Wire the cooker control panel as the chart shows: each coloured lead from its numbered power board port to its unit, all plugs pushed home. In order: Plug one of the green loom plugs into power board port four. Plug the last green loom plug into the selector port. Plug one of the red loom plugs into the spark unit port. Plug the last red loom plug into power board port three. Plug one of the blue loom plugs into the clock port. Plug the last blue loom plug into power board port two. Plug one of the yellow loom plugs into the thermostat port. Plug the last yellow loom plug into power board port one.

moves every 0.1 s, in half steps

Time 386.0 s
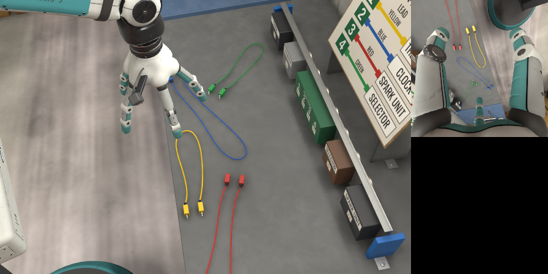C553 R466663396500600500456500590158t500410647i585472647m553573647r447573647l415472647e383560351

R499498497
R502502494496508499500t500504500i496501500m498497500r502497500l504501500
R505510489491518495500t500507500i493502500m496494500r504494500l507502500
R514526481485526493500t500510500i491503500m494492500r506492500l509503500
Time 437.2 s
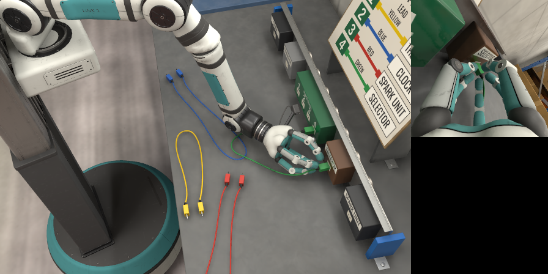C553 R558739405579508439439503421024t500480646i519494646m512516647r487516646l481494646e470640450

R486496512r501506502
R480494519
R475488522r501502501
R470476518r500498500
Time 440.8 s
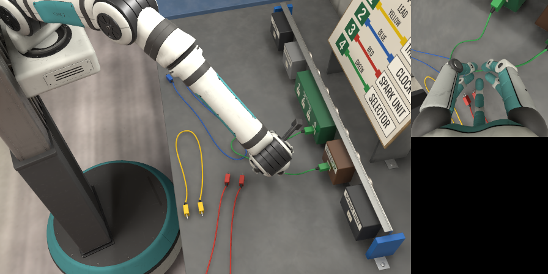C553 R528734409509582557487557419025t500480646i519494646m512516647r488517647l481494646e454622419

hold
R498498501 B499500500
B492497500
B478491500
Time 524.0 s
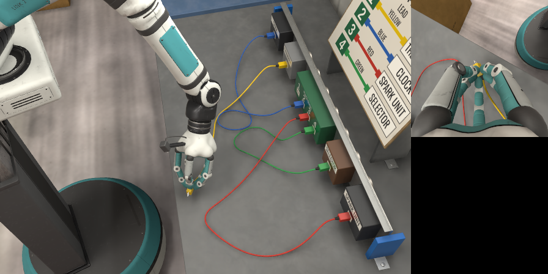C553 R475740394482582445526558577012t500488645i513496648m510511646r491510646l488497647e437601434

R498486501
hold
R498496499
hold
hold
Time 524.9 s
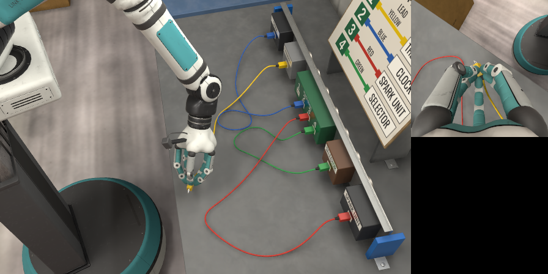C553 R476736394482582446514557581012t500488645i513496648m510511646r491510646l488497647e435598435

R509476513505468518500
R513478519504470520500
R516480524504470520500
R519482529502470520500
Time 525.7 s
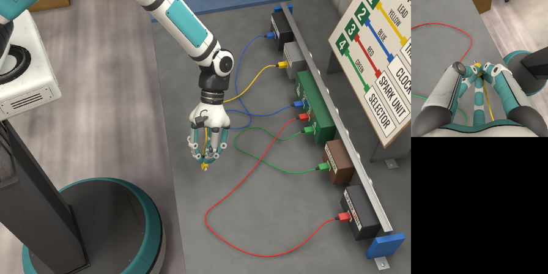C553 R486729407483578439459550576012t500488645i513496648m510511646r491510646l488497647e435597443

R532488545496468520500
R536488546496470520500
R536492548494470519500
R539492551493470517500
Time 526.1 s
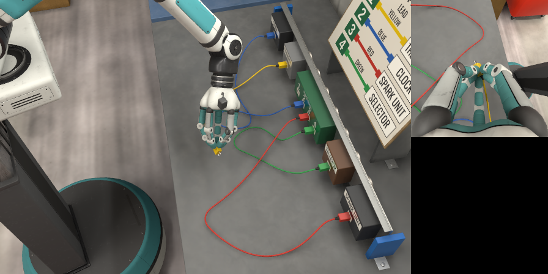C553 R494727417487573433435545561012t500488645i513496648m510511646r491510646l488497647e437601451

R539494551492470519500
R541494552490468518500
R542496554489468516500
R542498554489470516500
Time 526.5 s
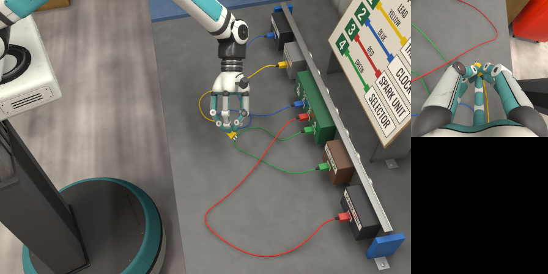C553 R504726429495567426417539541012t500488645i513496648m510511646r491510646l488497647e439608460

R542500554487470515500
R542502554487468515500
R542502554485468514500
R543502552486470512500t500504498i487504493m494494496l511503494
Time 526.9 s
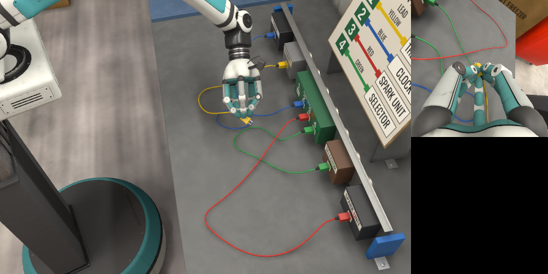C553 R514726441505558419406531516012t500488645i513496648m510511646r491510646l488497647e441617468

R543504552484470512500t500503498i488503493m495495496l510503494
R541506550484468512500t500504498i487504493m494494496l511503494
R539510549483468509500l510503494
R540510547483468507500i486504492m494494495r508492494l512503493
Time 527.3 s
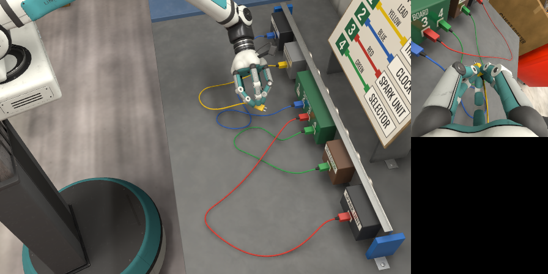C553 R524728452520549415403523491012t500488645i513497648m510511646r491510646l488497647e441627476

R539510545483468507500i487503493m495495496r507493495l510503494
R538510541481468507500
R534514539479468506500i486504492m494494496r508492494l512503493
R531516534480468504500t500505497i485504491m493493495r509491493l513504492
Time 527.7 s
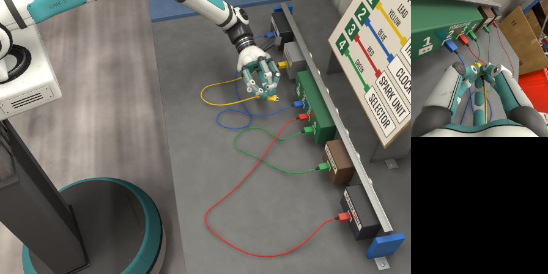C553 R533730462537538415407515465012t500488645i513496648m510511645r491510646l488497647e441637481

R530516532480468502500t500506497i484505491m493492495r509490493
R527518527480468502500
R526520525481468501500
R523520520481470501500m493492494
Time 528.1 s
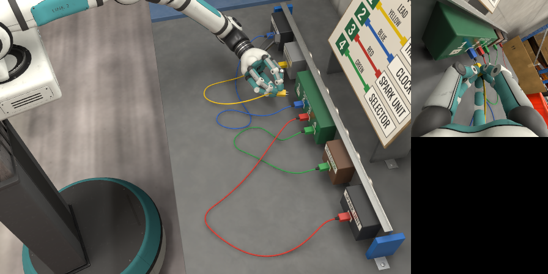C553 R539734468556526422418506443011t500488645i513497648m510511646r491510647l488497647e440645484

R519520514482472499500
R514518508484474497500
R509516505488478498500
R506512502490482499500
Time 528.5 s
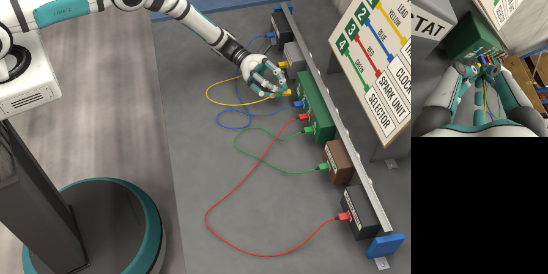C553 R543738471569518430429500430011t500488645i513497648m510511646r490510647l488497647e440649484

R502510499492486500500
R501506498496492499500
R501502498499496498500t500503498i488503493m495495496r507493495l510503494
hold
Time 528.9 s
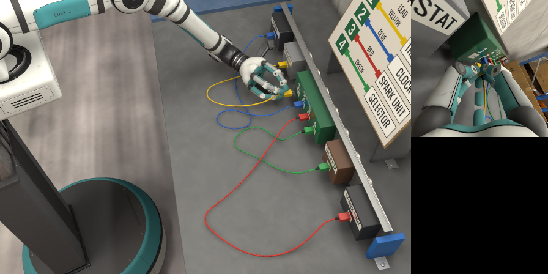C553 R544740471573515434433498426011t500488645i513497648m510511645r490510647l488497647e440651484

hold
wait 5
R499498496
hold
R499498496
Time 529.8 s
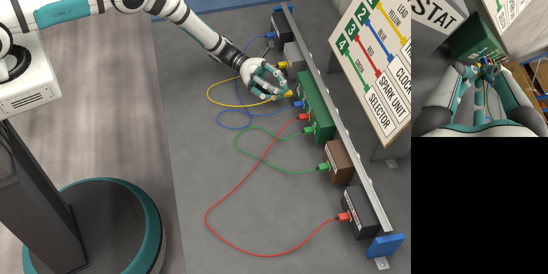C553 R544740471573515434433498426011t500488645i513496648m510511645r490510647l488497647e440651483

hold
hold
R505496497499500502500
R509494498
R509496498
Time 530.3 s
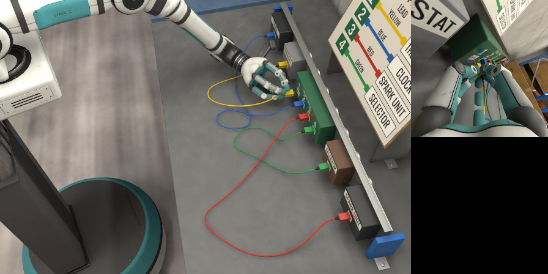C553 R545739471573515434433497426011t500488645i513496648m510511645r490510647l488497647e440651483

R507498498
R507498498
R507498498
R506498500
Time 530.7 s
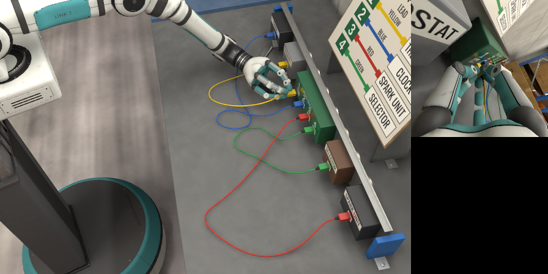C553 R546739471573515433433497426011t500488644i513497648m510511645r490511647l488497647e440653483

R510498501t500504498i487504492m494494496r508492494l512503493
R514498502t500504498i486504491m493493495r508491493
R518498503t500505498i484504491m493491495r509489493l514503492
R519498506m493491494
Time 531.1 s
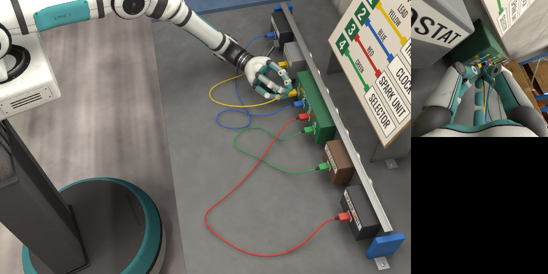C553 R547739471573515433432497426012t500490644i512499647m509513646r490512647l488498647e440655483

R519498506501498498500r510488492
R519498506
hold
R507496498
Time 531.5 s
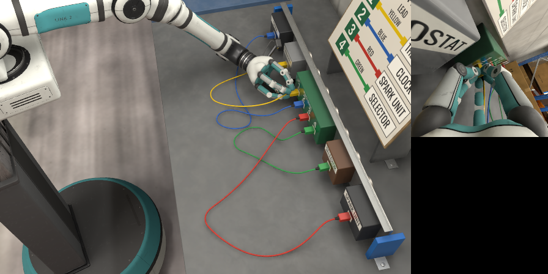C553 R549740472572514433432497427012t500491643i512499647m509514646r490512648l487499647e440658483

R503496497
R503496497
hold
hold
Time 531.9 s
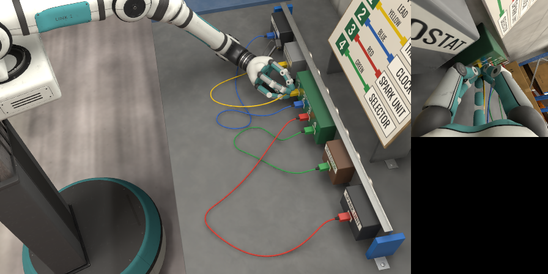C553 R549739472573514433433497426011t500491644i512499647m509513646r490512647l487498648e440657483

R499496498
R495496496
hold
R495496496t500502499i487503493m494493496r509491494l513503493
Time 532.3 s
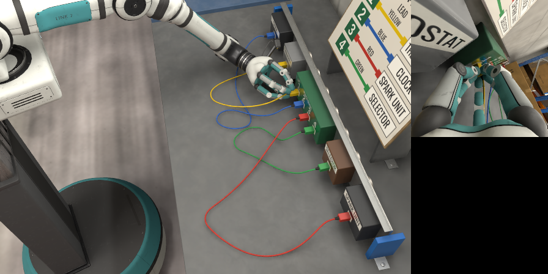C553 R549739472573514433433497426011t500490644i512498648m509512645r490511647l487497648e440655483

Rt500500499i492501494m496495497r507495495l508501494
Rt500495501i501499497m500501500r502501498l500499497
R496496499t500491502i506497498m502505501r499505499l495497498
R496496501t500491503i507497500m503506502r498506500l494498500
